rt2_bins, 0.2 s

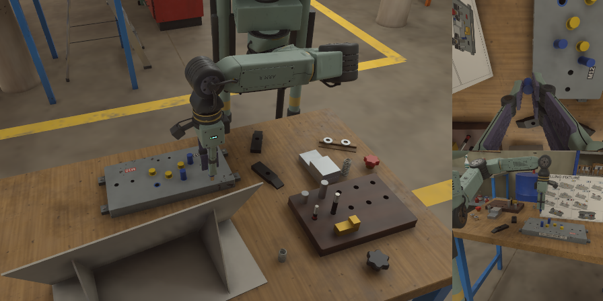R 678 -205 108, 0 0 -100, -97 -25 0, 14. Base. Camera 1359 -198 731, -76 3 -65, 6 100 -2

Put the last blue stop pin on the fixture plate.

0 122 92 123 129 128 127 240 128 128 128
